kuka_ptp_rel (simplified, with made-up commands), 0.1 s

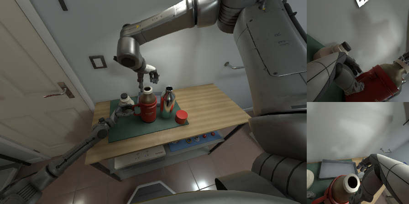R joints 115 39 -102 95 -94 89 -57, 601 -72 1154, 0 0 -100, 67 -74 0, 84, tips 10 1 134, 25 101 135, 6 101 136, -11 101 132. L joints 20 39 -45 108 77 -2 54, 601 37 965, 1 -100 0, -100 -1 0, 30, tips 15 -28 134, 25 -73 135, 7 -74 135, -11 -74 131. Torso joints 797. Base. Head -11 46. Camera 135 -14 1497, 68 -14 -72, -19 -98 0

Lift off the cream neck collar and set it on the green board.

R: PTP_REL {A1 -0.47, A2 -0.05, A3 -0.07, A4 -0.37, A5 0.07, A6 -0.19, A7 -0.46}
R: GRIP(79.5)
R: SET_thumb({thumb_x 1.5, thumb_y 4.1, thumb_z 0.0})
R: SET_index({index_x -0.1, index_y -4.3, index_z 0.0})
R: SET_middle({middle_x -0.2, middle_y -3.2, middle_z 0.0})
R: SET_ring({ring_x 0.0, ring_y -1.5, ring_z -0.9})
